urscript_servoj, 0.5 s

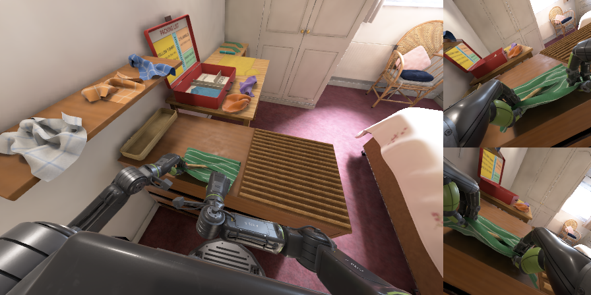R joints 28 4 -85 108 -31 -94 89, 362 109 754, 39 19 -90, 92 -9 38, 0, tips 14 44 122, 20 54 125, 4 53 125, -13 48 121, -27 50 109. L joints -21 41 2 131 31 -49 23, 387 250 766, 24 -22 -94, -96 10 -27, 0, tips 15 -43 122, 21 -56 125, 4 -56 125, -12 -55 121, -27 -54 109. Torso joints 349. Base. Head 12 50. Camera 95 18 1313, 63 13 -77, 21 -98 0
servoj([0.4895, 0.0695, -1.4771, 1.8898, -0.5471, -1.6391, 1.5500]) # right
rq_move(255) # right
set_thumb([0.014, 0.044, 0.122]) # right
set_index([0.020, 0.054, 0.125]) # right
set_middle([0.004, 0.053, 0.125]) # right
set_ring([-0.013, 0.048, 0.121]) # right
set_little([-0.027, 0.050, 0.109]) # right
servoj([-0.3654, 0.7074, 0.0283, 2.2793, 0.5399, -0.8466, 0.4022]) # left
rq_move(255) # left
set_thumb([0.015, -0.043, 0.122]) # left
set_index([0.021, -0.056, 0.125]) # left
set_middle([0.004, -0.056, 0.125]) # left
set_ring([-0.012, -0.055, 0.121]) # left
set_little([-0.027, -0.054, 0.109]) # left
set_torso([0.349])
set_base([0.000, 0.000, 0.0000])
set_head([0.2083, 0.8722])

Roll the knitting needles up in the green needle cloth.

servoj([0.4981, 0.0590, -1.4338, 1.9057, -0.4887, -1.6612, 1.5125]) # right
set_thumb([0.017, 0.056, 0.117]) # right
set_index([0.020, 0.042, 0.120]) # right
set_middle([0.005, 0.048, 0.123]) # right
servoj([-0.3246, 0.7283, 0.0197, 2.2806, 0.5627, -0.8986, 0.4218]) # left
set_thumb([0.016, -0.046, 0.121]) # left
set_index([0.021, -0.053, 0.124]) # left
set_base([0.000, 0.000, 0.0002])
set_head([0.2061, 0.8725])
